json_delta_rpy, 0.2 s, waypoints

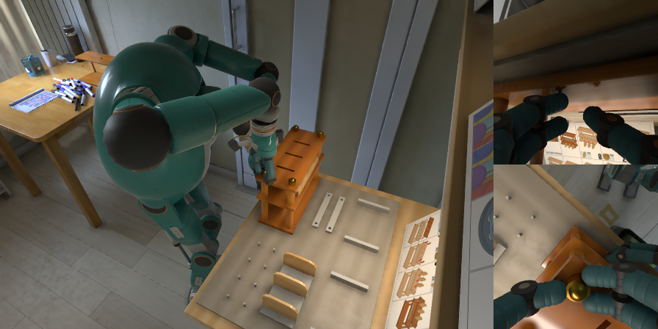R 316 -270 189, 0 2 -100, -30 95 1, 11, tips 0 -15 129, 12 13 131, -12 13 131. L 359 -185 43, 47 -64 -61, 80 59 0, 12, tips 0 15 145, 12 -14 147, -12 -14 147. Base. Camera 323 -867 753, -6 75 -66, 100 4 -5

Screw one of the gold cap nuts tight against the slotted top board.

{"right": {"position": {"x": -0.1, "y": -0.7, "z": -0.2}, "rotation": {"roll": 0.1, "pitch": 0.5, "yaw": -29.3}, "grip": 0.00, "thumb": {"thumb_x": 0.0, "thumb_y": 2.2, "thumb_z": -1.1}, "index": {"index_x": 0.0, "index_y": -2.0, "index_z": -1.3}, "middle": {"middle_x": 0.0, "middle_y": -2.5, "middle_z": -1.8}}, "left": {"position": {"x": 0.2, "y": -0.4, "z": -4.0}, "rotation": {"roll": 0.2, "pitch": 0.1, "yaw": 0.1}, "grip": 0.12, "thumb": {"thumb_x": 0.0, "thumb_y": -0.2, "thumb_z": -0.2}, "index": {"index_x": 0.0, "index_y": -4.1, "index_z": 1.5}, "middle": {"middle_x": 0.0, "middle_y": -0.3, "middle_z": 0.1}}, "base": {"forward": -0.1, "left": 0.1, "turn_left": 0.0}}
